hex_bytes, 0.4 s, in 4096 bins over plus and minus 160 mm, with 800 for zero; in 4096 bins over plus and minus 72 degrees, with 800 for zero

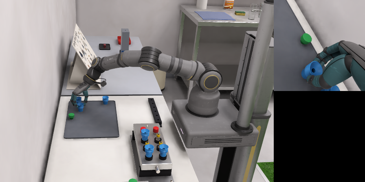R -236 771 1364, 0 100 0, -89 0 -46, 26, tips 13 18 104, 20 58 106, 6 57 106. Base. Camera 812, 2 45 89, 100 -5 0

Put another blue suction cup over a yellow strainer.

89E7D5594801801709DAC8027F37FE800800800800800800800800800
